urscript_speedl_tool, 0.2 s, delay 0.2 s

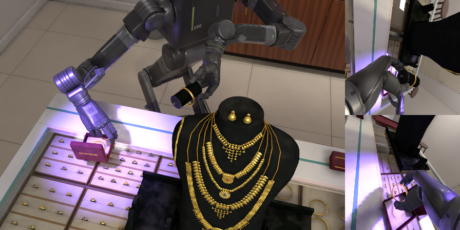R -214 1018 861, 18 98 8, 61 -5 -79, 54, tips 15 12 124, 24 81 125, 6 80 125, -10 41 60, -21 41 54. L 80 846 899, -70 -1 -72, -36 -87 35, 36, tips 15 -21 124, 24 -72 125, 7 -72 125, -10 -43 56, -22 -42 51. Camera 1111, 1 73 68, 100 -1 0

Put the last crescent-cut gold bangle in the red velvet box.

speedl(in_tool([-0.045, -0.030, 0.040, 0.04, -0.20, 0.00]), a=5) # right
rq_move(151) # right
set_thumb([0.000, 0.000, 0.000]) # right
set_index([0.000, 0.000, 0.000]) # right
set_middle([0.000, 0.000, 0.000]) # right
set_ring([0.000, 0.000, 0.000]) # right
set_little([0.000, 0.000, 0.000]) # right
speedl(in_tool([0.000, 0.000, 0.000, 0.00, 0.00, 0.00]), a=5) # left
rq_move(199) # left
set_thumb([0.000, 0.000, 0.000]) # left
set_index([0.000, 0.000, 0.000]) # left
set_middle([0.000, 0.000, 0.000]) # left
set_ring([0.000, 0.000, 0.000]) # left
set_little([0.000, 0.000, 0.000]) # left
